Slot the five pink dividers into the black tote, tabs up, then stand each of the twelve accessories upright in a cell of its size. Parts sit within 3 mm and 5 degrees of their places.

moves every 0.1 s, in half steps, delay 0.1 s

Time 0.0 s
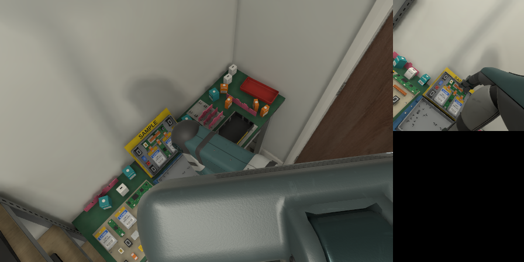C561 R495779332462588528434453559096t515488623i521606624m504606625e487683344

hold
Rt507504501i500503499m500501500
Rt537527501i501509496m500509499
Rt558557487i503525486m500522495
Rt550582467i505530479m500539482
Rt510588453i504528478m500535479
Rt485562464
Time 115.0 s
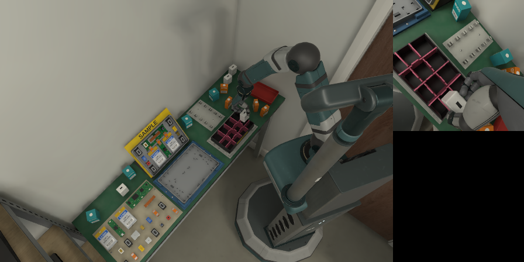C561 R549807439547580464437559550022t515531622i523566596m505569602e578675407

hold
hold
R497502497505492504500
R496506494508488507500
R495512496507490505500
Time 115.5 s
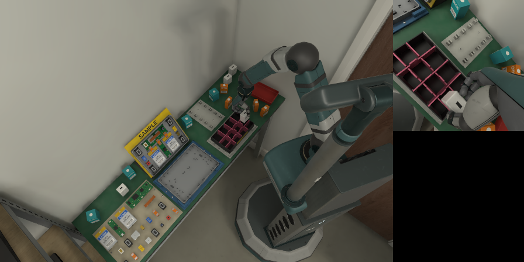C561 R549807439547582467434557549022t515531622i523566596m505569602e578675406

R498520499
R498524499
R501522498
R501524498
R500528500
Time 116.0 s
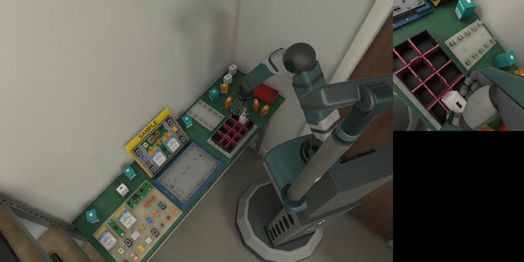C561 R549813438547583470432556548022t515531622i523566596m505569602e575678409

R499530502
R501526503
R502520501
R502514501
R499510502
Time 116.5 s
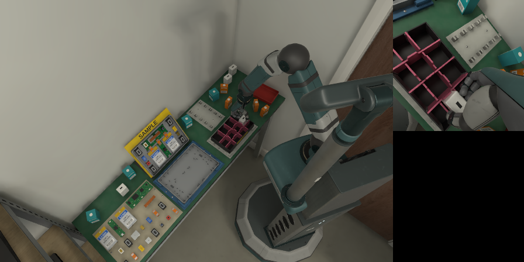C561 R549819438547583470432556548022t515531622i523566596m505569602e572682412

R499506502
R500504500
hold
hold
Rt502493501m500499500
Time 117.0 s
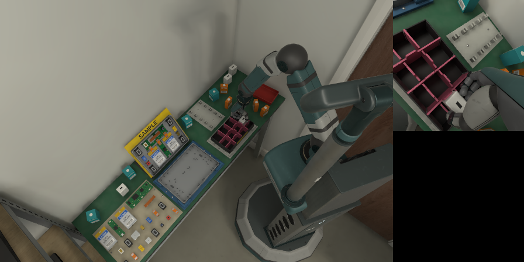C561 R549821439547583470432556548022t515531622i523566596m505569602e572682413

Rt503492501
Rt503492501
Rt500493501m500501500
hold
Rt498496500
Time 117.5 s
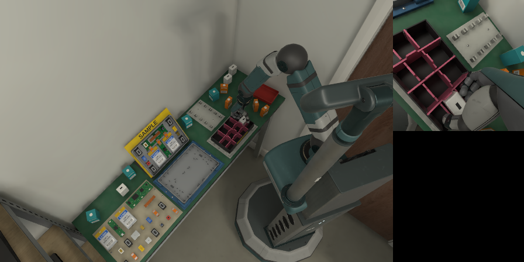C561 R549821439547583470432556548031t518521623i523566596m505569602e572682413

Rt498497500
Rt499497500
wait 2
R499482502500502500500
R495466507500506500500t500499501
R495460521499526502500
